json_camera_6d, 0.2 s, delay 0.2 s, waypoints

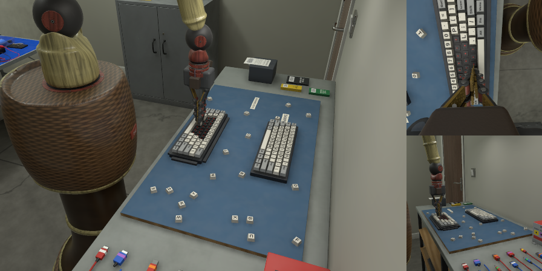R -14 -67 1132, 0 82 57, -94 -20 28, 0. Base. Camera 657, 0 -82 -57
{"arm": {"position": [-0.014, -0.067, 1.132], "rotation": [-0.338, 0.532, -0.776, -0.941, -0.195, 0.277], "gripper": 0.000}, "base": [0.000, 0.000, 0.000]}

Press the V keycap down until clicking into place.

{"arm": {"position": [-0.014, -0.063, 1.134], "rotation": [-0.338, 0.534, -0.775, -0.941, -0.192, 0.278], "gripper": 0.000}, "base": [0.001, 0.001, 0.000]}
